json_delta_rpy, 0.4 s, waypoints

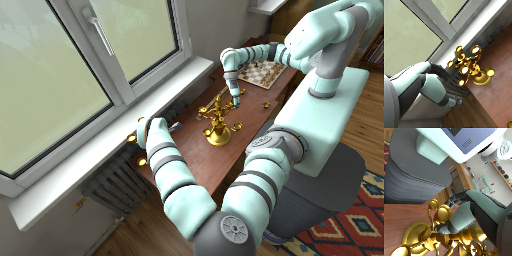R 347 -38 264, 1 3 -100, -71 71 1, 49, tips 12 8 105, 20 70 105, 6 70 105. L 414 403 373, 0 0 -100, -100 1 0, 53, tips 13 -6 104, 20 -72 105, 6 -72 105. Base. Camera 37 536 909, 46 -41 -79, -76 -64 -11

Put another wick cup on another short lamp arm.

{"right": {"position": {"x": 0.1, "y": -0.3, "z": 6.9}, "grip": 0.66, "thumb": {"thumb_x": 0.8, "thumb_y": -1.5, "thumb_z": -0.1}, "index": {"index_x": -0.3, "index_y": 2.0, "index_z": -0.1}, "middle": {"middle_x": 0.0, "middle_y": 2.1, "middle_z": -0.1}}, "left": {"position": {"x": -0.2, "y": -0.3, "z": -0.4}, "grip": 0.65, "thumb": {"thumb_x": 0.2, "thumb_y": 0.2, "thumb_z": 0.0}, "index": {"index_x": 0.0, "index_y": -0.2, "index_z": 0.0}, "middle": {"middle_x": 0.0, "middle_y": 0.2, "middle_z": 0.0}}, "base": {"forward": 0.1, "left": 0.0, "turn_left": 0.0}}
